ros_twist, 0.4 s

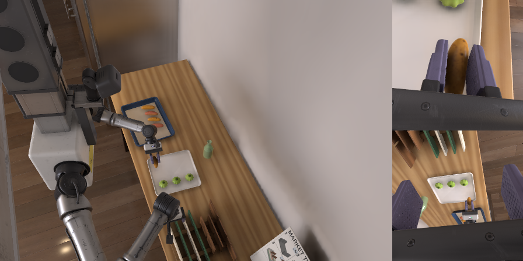R 395 -347 1278, 5 7 -100, -99 -14 -6, 94. L 361 146 931, 11 -79 -60, -99 -14 0, 24. Base. Camera 361 -870 2579, 12 59 -80, 99 -14 5

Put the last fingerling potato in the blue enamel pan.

right_twist: {linear: {x: 0.000, y: 0.000, z: 0.000}, angular: {x: 0.00, y: 0.00, z: 0.00}}
right_gripper: {position: 0.094}
left_twist: {linear: {x: 0.021, y: 0.096, z: 0.026}, angular: {x: 0.00, y: 0.00, z: 0.61}}
left_gripper: {position: 0.000}
cmd_vel: {linear: {x: 0.000, y: 0.000}, angular: {z: 0.000}}
